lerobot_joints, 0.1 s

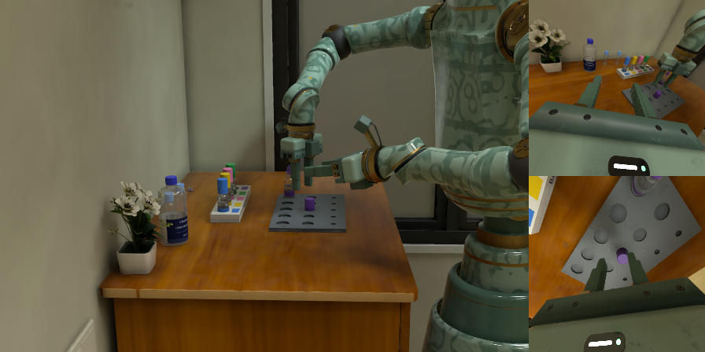R joints 89 47 -111 108 -127 78 -89, 432 -227 80, -1 0 -100, -74 -67 0, 38. L joints 38 54 -72 127 -24 -30 -94, 440 72 190, 69 -69 -20, -71 -71 0, 52. Torso joints 312. Base. Camera 666 1384 520, -8 -96 -25, -100 9 -2
{"right_j1.pos": 89.3, "right_j2.pos": 46.9, "right_j3.pos": -111.4, "right_j4.pos": 107.8, "right_j5.pos": -126.9, "right_j6.pos": 77.8, "right_j7.pos": -89.0, "right_grip.pos": 34, "left_j1.pos": 37.6, "left_j2.pos": 53.8, "left_j3.pos": -72.2, "left_j4.pos": 127.2, "left_j5.pos": -24.0, "left_j6.pos": -29.7, "left_j7.pos": -93.7, "left_grip.pos": 48, "t1.pos": 312.1, "forward.pos": 0.0, "left.pos": 0.0, "turn_left.pos": 0.0}

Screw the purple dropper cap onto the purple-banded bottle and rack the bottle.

{"right_j1.pos": 87.9, "right_j2.pos": 46.4, "right_j3.pos": -114.2, "right_j4.pos": 109.3, "right_j5.pos": -129.3, "right_j6.pos": 74.7, "right_j7.pos": -95.8, "right_grip.pos": 34, "left_j1.pos": 37.6, "left_j2.pos": 53.8, "left_j3.pos": -72.2, "left_j4.pos": 127.2, "left_j5.pos": -23.9, "left_j6.pos": -29.8, "left_j7.pos": -93.7, "left_grip.pos": 48, "t1.pos": 312.1, "forward.pos": -0.1, "left.pos": -0.1, "turn_left.pos": 0.0}
